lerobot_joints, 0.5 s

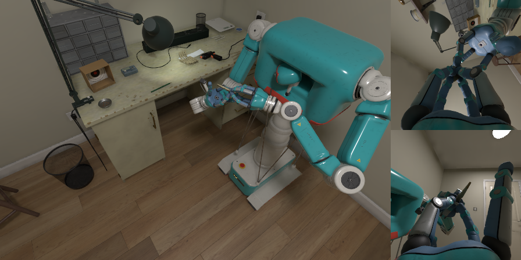R joints 26 2 -5 88 141 -80 51, 413 -73 1010, -21 66 72, 66 64 -40, 7, tips 0 -9 124, 89 0 115, 0 11 124, -84 0 118. L joints 46 31 -47 131 15 -38 66, 408 -53 1025, 48 -87 3, -36 -23 -91, 3, tips 0 8 122, 5 0 122, 0 -9 123, -5 0 123. Torso joints 356. Camera 881 372 1540, -37 -52 -77, -82 57 1
{"right_j1.pos": 25.6, "right_j2.pos": 1.8, "right_j3.pos": -5.4, "right_j4.pos": 87.7, "right_j5.pos": 140.6, "right_j6.pos": -79.5, "right_j7.pos": 50.6, "right_grip.pos": 5, "right_thumb_x.pos": 0.0, "right_thumb_y.pos": -9.3, "right_thumb_z.pos": 124.0, "right_index_x.pos": 89.2, "right_index_y.pos": 0.0, "right_index_z.pos": 114.5, "right_middle_x.pos": 0.0, "right_middle_y.pos": 10.7, "right_middle_z.pos": 123.7, "right_ring_x.pos": -84.5, "right_ring_y.pos": 0.0, "right_ring_z.pos": 117.8, "left_j1.pos": 46.1, "left_j2.pos": 30.8, "left_j3.pos": -46.7, "left_j4.pos": 131.4, "left_j5.pos": 14.6, "left_j6.pos": -38.3, "left_j7.pos": 66.0, "left_grip.pos": 3, "left_thumb_x.pos": 0.0, "left_thumb_y.pos": 8.1, "left_thumb_z.pos": 122.3, "left_index_x.pos": 5.1, "left_index_y.pos": 0.0, "left_index_z.pos": 122.0, "left_middle_x.pos": 0.0, "left_middle_y.pos": -8.6, "left_middle_z.pos": 122.7, "left_ring_x.pos": -4.7, "left_ring_y.pos": 0.0, "left_ring_z.pos": 122.8, "t1.pos": 356.3}

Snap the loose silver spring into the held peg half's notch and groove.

{"right_j1.pos": 18.3, "right_j2.pos": 2.9, "right_j3.pos": -4.3, "right_j4.pos": 101.3, "right_j5.pos": 130.2, "right_j6.pos": -66.0, "right_j7.pos": 47.9, "right_grip.pos": 0, "right_thumb_x.pos": 0.0, "right_thumb_y.pos": -2.8, "right_thumb_z.pos": 120.8, "right_index_x.pos": 89.1, "right_index_y.pos": 0.0, "right_index_z.pos": 114.9, "right_middle_x.pos": 0.0, "right_middle_y.pos": 2.0, "right_middle_z.pos": 119.4, "right_ring_x.pos": -88.6, "right_ring_y.pos": 0.0, "right_ring_z.pos": 114.4, "left_j1.pos": 46.1, "left_j2.pos": 30.8, "left_j3.pos": -46.7, "left_j4.pos": 131.4, "left_j5.pos": 14.6, "left_j6.pos": -38.3, "left_j7.pos": 66.0, "left_grip.pos": 0, "left_thumb_x.pos": -1.0, "left_thumb_y.pos": -15.9, "left_thumb_z.pos": 104.3, "left_index_x.pos": -23.9, "left_index_y.pos": -3.0, "left_index_z.pos": 97.0, "left_middle_x.pos": -1.0, "left_middle_y.pos": 28.4, "left_middle_z.pos": 85.8, "left_ring_x.pos": 26.3, "left_ring_y.pos": -3.0, "left_ring_z.pos": 95.8, "t1.pos": 356.3}
